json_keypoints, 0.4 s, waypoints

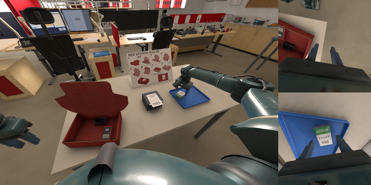R 543 -496 48, 8 -19 -98, 91 41 -1, 72. L 346 346 171, 0 -1 -100, 0 100 -1, 40. Base. Head -16 43. Camera 110 -23 549, 70 -20 -68, -27 -96 0
{"right": {"points": [533.4, -472.8, 165.4, 501.2, -514.7, 48.3, 584.7, -476.8, 47.7]}, "left": {"points": [345.5, 346.8, 291.3, 345.6, 376.1, 171.2, 345.5, 316.2, 171.5]}, "base": [0.0, 0.0, 0.000], "head": [-0.278, 0.750]}

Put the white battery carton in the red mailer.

{"right": {"points": [532.8, -472.7, 141.3, 501.3, -515.0, 24.2, 584.5, -476.4, 23.8]}, "left": {"points": [344.3, 346.6, 291.4, 344.5, 375.9, 171.2, 344.4, 315.9, 171.6]}, "base": [-0.1, 0.3, 0.000], "head": [-0.276, 0.750]}
